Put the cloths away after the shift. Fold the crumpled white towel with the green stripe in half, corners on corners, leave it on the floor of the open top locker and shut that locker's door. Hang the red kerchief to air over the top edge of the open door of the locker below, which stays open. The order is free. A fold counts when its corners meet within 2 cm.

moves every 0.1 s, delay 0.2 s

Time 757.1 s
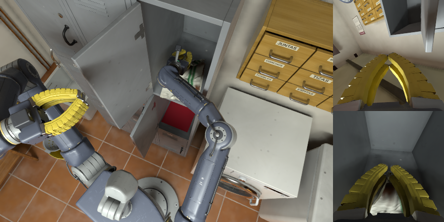C567 R523729430540539583590500457006e548697311 L449616308588496547454483587000e371660352

R498511513502498499500e493511507
R499514511
R498515509501500500500
R498515508
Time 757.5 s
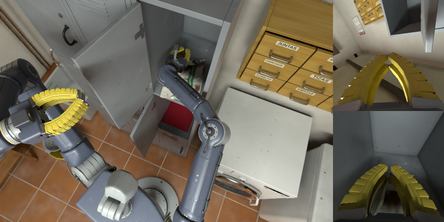C567 R522734436538535586591500459006e544701314 L449616308588496547454483587000e371660352

R498514507
R500509505
R499507503
hold
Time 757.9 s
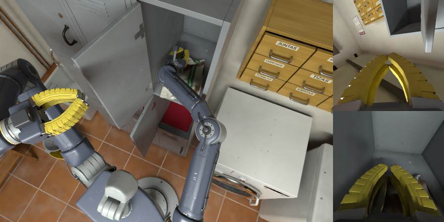C567 R521739440539534586591500459006e542706316 L449616308588496547454483587000e371660352

R500501501
hold
R500500500
hold
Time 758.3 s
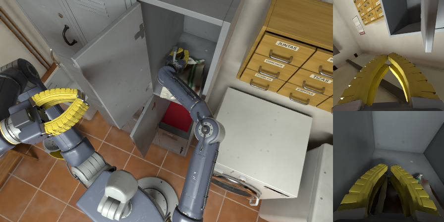C567 R521741440539534586591500459006e542707316 L449616308588496547454483587000e371660352

R499502500
R499504501500499500500
R499506502
R499507503500499500513
R499506502
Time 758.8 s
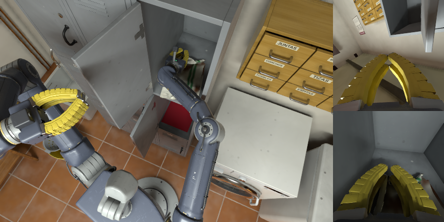C567 R521742441538534586591500460006e542708317 L449616308588496547454483587000e371660352

R500503501500499500516
hold
hold
hold
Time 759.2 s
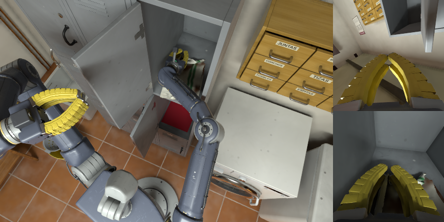C567 R521744441537534586592500461019e542709317 L449616308588496547454483587000e371660352

hold
hold
R500499500
R501493500500501500500
R501487499
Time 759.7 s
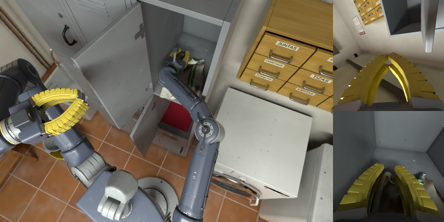C567 R521743441537534586592500461024e542709317 L449616308588496547454483587000e371660352

R501481498500502500500
R502478496499502500522
R505478488497504501500
R509483477495506503540
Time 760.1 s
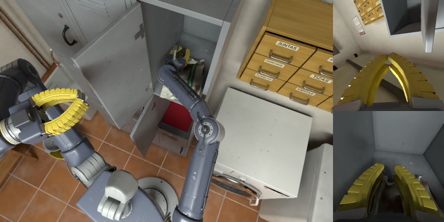C567 R521736440539534585591500458024e541705316 L449616308588496547454483587000e371660352

R512488465492508505540
R515493457489509506533
R513496460489509506500
R510498470492507504500
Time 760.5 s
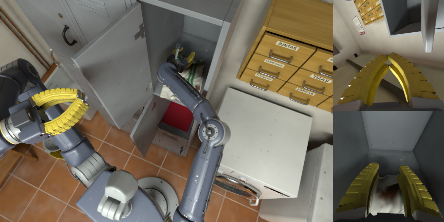C567 R525731429544543579587501451057e544697312 L449616308588496546454483587000e371660352

R505500484495504502500
R502500495
hold
hold
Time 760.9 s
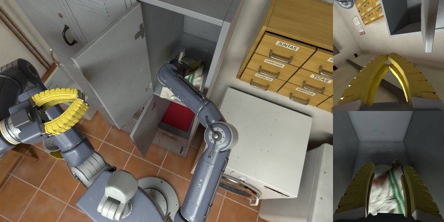C567 R528730419548553570583500444071e548689306 L449616308588496547454483587000e371660352

R502504500500501500471
R505508500501502500460
R508513500502503499460
R510515500502504498460
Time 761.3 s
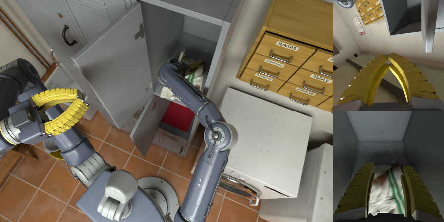C567 R529732419549553570582500443070e548690307 L449616308588496547454483587000e371660352

R510516501502505498460
R509516502502505498460
R508516503502504499466
R506514504502503499500
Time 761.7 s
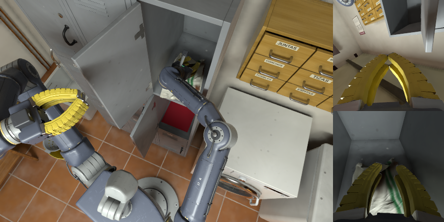C567 R533738419554549568578500437021e548693308 L449616308588496547454483587000e371660352

R505513505501503499500
R504511507501502499500
R504507510501502499500
R504503513502502498500
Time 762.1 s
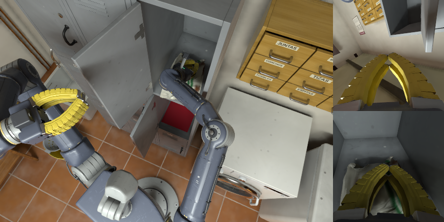C567 R535744421558547567576500434000e547697311 L449616308588496547454483587000e371660352

R503501515502502498500
R504501516503501498500
R504500516503501498500
R504500516503501498500
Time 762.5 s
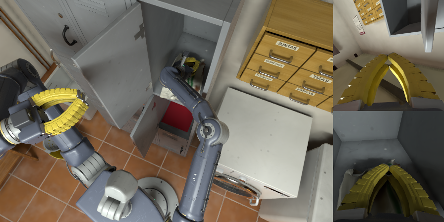C567 R537745428561544566574500432000e542701314 L449616308588496547454483587000e371660352

R503500516502501498500
R503500516502500498500
R503499516502499498500
R503500516502499498500
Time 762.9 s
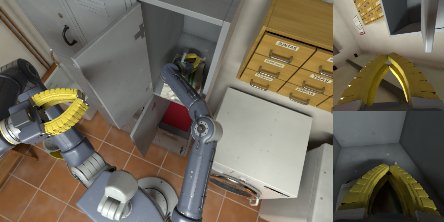C567 R539744434563540567573500431000e537706318 L449616308588496547454483587000e371660352

R503498515502499498500
R502496514502499498500
R502490509
R501483504502499499530
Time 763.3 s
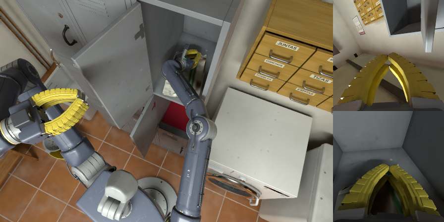C567 R540744441563537568574500432000e533712320 L449616308588496547454483587000e371660352

R499479495501499500500
R497479486498499501540
R493481471494499504540
R490484458492498507540
